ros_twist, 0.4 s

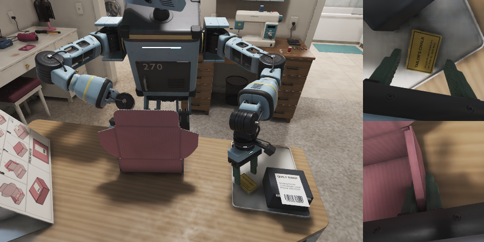R 538 -127 25, 60 -1 -80, -1 -100 1, 9. L 640 316 42, 18 15 -97, 58 -81 -1, 69. Base. Camera 1177 97 669, -80 -1 -59, -1 100 1

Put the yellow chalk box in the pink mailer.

right_twist: {linear: {x: 0.000, y: 0.000, z: 0.000}, angular: {x: 0.00, y: 0.00, z: 0.00}}
right_gripper: {position: 0.000}
left_twist: {linear: {x: 0.011, y: 0.007, z: -0.046}, angular: {x: 0.00, y: 0.00, z: 0.00}}
left_gripper: {position: 0.069}
cmd_vel: {linear: {x: 0.000, y: 0.000}, angular: {z: 0.000}}
